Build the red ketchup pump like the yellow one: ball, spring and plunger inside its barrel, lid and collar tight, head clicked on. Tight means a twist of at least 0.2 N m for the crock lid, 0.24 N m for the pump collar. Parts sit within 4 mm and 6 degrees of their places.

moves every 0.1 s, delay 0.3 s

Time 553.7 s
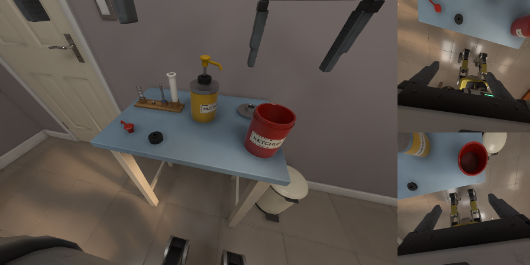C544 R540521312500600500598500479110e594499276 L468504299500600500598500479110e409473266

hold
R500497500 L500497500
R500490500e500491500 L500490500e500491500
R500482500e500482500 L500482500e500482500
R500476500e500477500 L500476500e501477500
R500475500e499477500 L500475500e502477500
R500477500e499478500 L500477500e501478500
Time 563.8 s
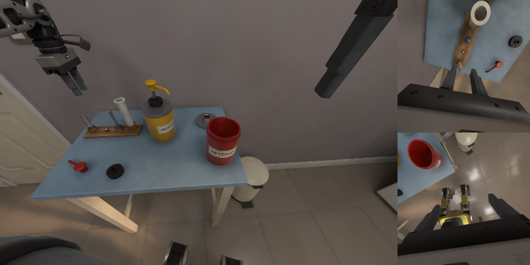C544 R556521282500600501599500483110e612491249 L394561364500600500515500401031e396512293

R513500476
R507500488
hold
hold
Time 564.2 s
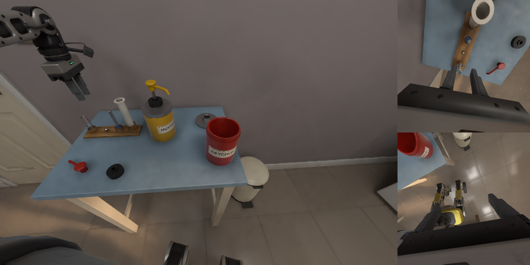C544 R564521266500600500599500486110e620497236 L394564364500600500515500401031e394513292

hold
hold
L500510500
L500522500
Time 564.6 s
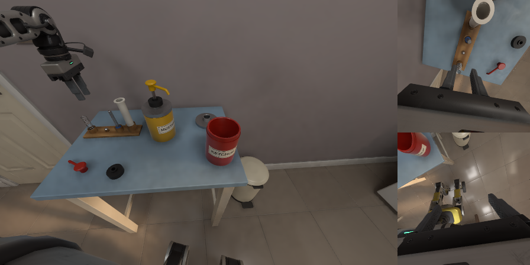C544 R565521264500600500599500486110e622498233 L394564364500600500515500401031e395513292

L499536500e495518502
L499544501
R500500500 L499549501
L500549501
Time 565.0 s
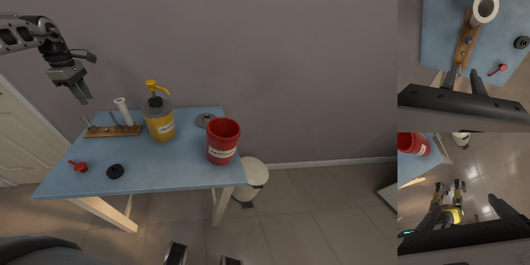C544 R565521264500600500599500486110e622498234 L394570364500600500515500401031e394515292

L500549500
L500546500
L500538500
L500528500
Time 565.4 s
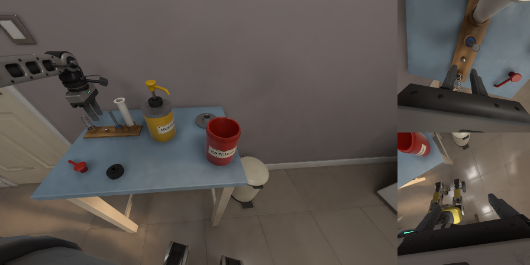C544 R565521264500600500599500486110e622498233 L393592365500600500515500401031e393523293

L500515500
L500506500
hold
hold
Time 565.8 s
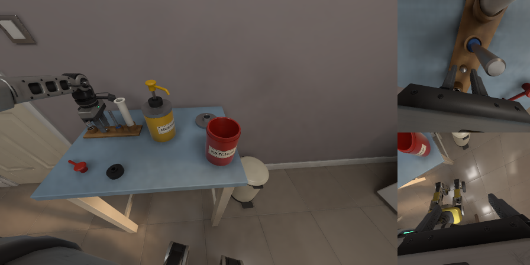C544 R565521264500600500599500486110e622498233 L393607364500600500515500401031e395530296

hold
hold
hold
L500500500500500500480
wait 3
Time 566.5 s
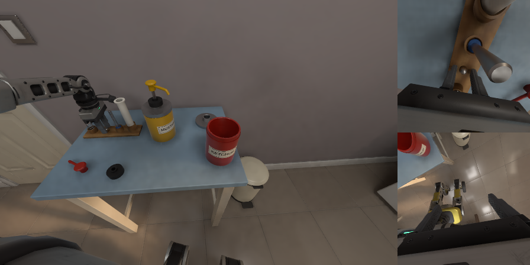C544 R565521264500600500599500486110e622498233 L393607365500600500515500401031e395530296

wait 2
L500488500
L501474500
L504459500
L509450501
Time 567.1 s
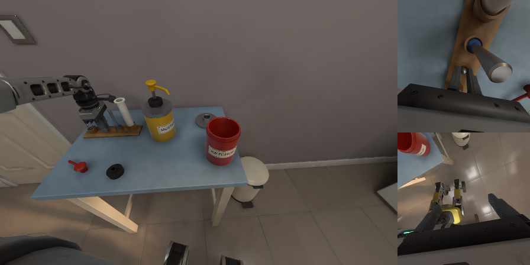C544 R565521264500600500599500486110e622498233 L393607365500600500515500401015e395530296

L515447501
L522449502e505478502
L529453502
L535457502
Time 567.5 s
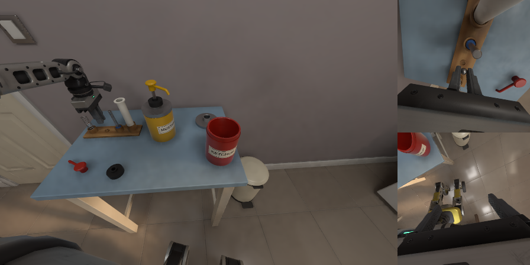C544 R565521264500600500599500486110e622498233 L395594365500600500515500401015e393525293

L541464503
L544474504
L536494503
L523511501
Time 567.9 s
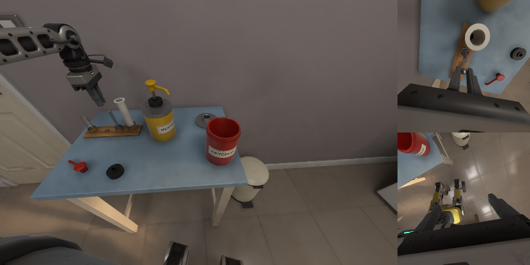C544 R565521264500600500599500486110e622498234 L407571366500600500515500401015e395516294

L510514500
L503506501
hold
L500500500
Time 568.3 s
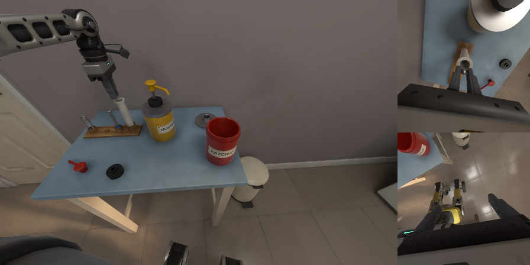C544 R565521264500600500599500486110e622498234 L422566366500600500515500401015e400513298

hold
hold
hold
L500500500500500500523
hold
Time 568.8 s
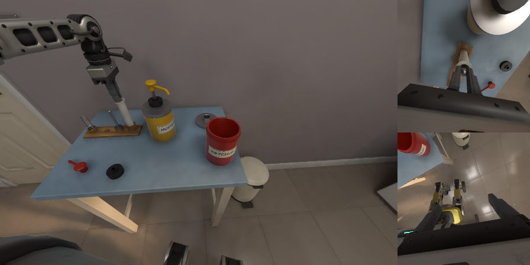C544 R565521264500600500599500486110e622498233 L423568367500600500515500401015e400514298

hold
hold
hold
hold
hold
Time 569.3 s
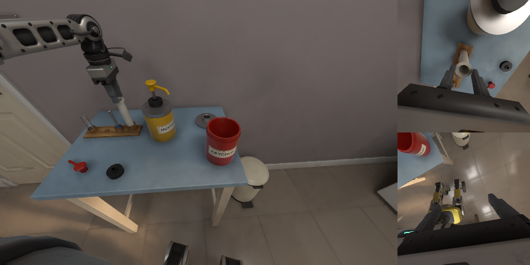C544 R565521264500600500599500486110e622498233 L423568367500600500515500401038e400514298

L492492500
L482486499
L466490497
L453500496
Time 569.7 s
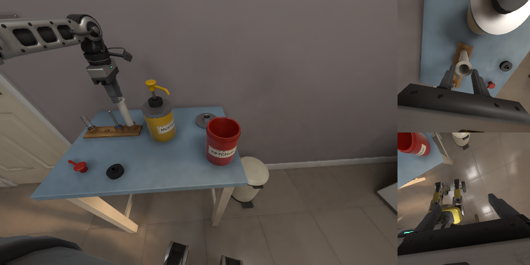C544 R565521264500600500599500486110e622498233 L423568367500600500515500401038e400514298

L447510496
L447517496
L449522497
L452527497
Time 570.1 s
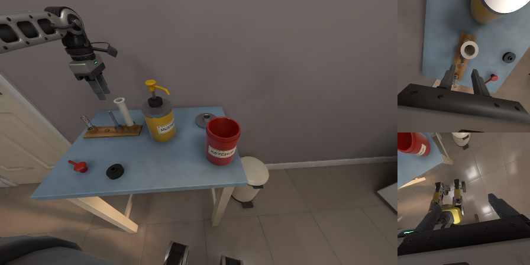C544 R565521264500600500599500486110e622498234 L409565366500600500515500401038e396514295

L459534497
L467538497
L481536499e501512504
L493529500e502507505
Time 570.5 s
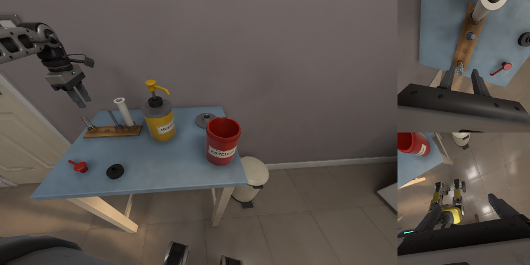C544 R565521264500600500599500486110e622498233 L387574364500600500515500401038e393520292

L500517500
L500507500
hold
hold
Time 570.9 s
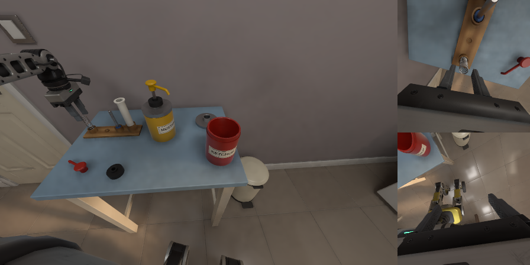C544 R565521264500600500599500486110e622498233 L378589364500600500515500401038e393525294

hold
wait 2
L500500500500500500481
hold
hold
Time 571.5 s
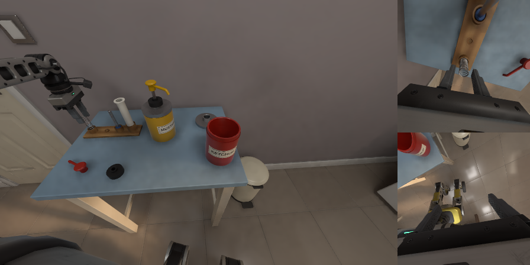C544 R565521264500600500599500486110e622498233 L378591364500600500515500401038e393525294

hold
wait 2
L500489500
L501476500
L504462500
